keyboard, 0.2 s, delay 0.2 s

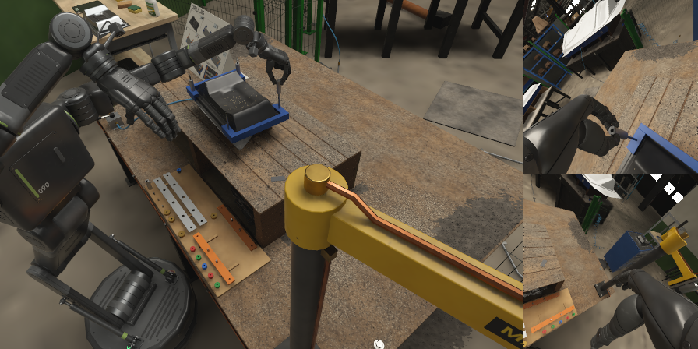R -271 452 595, -1 100 0, 94 1 -33, 96, tips 15 -12 123, 21 106 124, 4 106 125, -13 107 122, -28 104 102. L 27 650 1085, 3 100 3, -99 3 -11, 9, tips 15 -32 124, 24 -55 126, 6 -57 125, -10 -42 56, -22 -42 51. Base. Camera 1090, -4 73 69, 100 5 0

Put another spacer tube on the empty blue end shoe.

L> f20 x9
